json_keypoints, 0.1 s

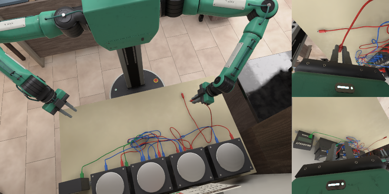R 424 -350 257, 34 36 -87, -72 70 1, 26. L 460 286 119, -8 -49 -87, 96 -26 6, 12. Base. Camera 801 -32 1098, -40 5 -91, 23 97 -4
{"right": {"points": [382.7, -393.8, 361.2, 440.4, -366.1, 257.1, 407.6, -334.3, 257.5]}, "left": {"points": [469.7, 345.8, 222.7, 474.9, 282.2, 119.8, 444.3, 290.6, 118.0]}, "base": [0.0, 0.0, 0.000]}

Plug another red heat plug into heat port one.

{"right": {"points": [382.8, -394.0, 360.6, 440.4, -366.3, 256.6, 407.6, -334.4, 257.0]}, "left": {"points": [479.5, 341.3, 237.0, 495.6, 280.5, 134.3, 475.6, 280.8, 133.0]}}
